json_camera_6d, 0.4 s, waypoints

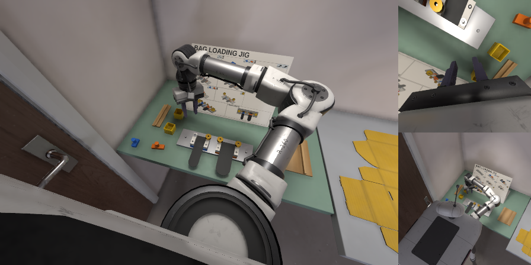R -38 -87 631, 4 68 73, -91 32 -25, 36. Base. Camera 1370, 0 -59 -81
{"arm": {"position": [-0.038, -0.087, 0.631], "rotation": [0.405, 0.661, -0.631, -0.914, 0.321, -0.250], "gripper": 0.036}, "base": [0.000, 0.000, 0.000]}

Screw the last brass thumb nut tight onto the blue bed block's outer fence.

{"arm": {"position": [-0.085, -0.142, 0.671], "rotation": [0.869, 0.272, -0.412, -0.472, 0.703, -0.531], "gripper": 0.036}, "base": [0.000, 0.000, 0.000]}
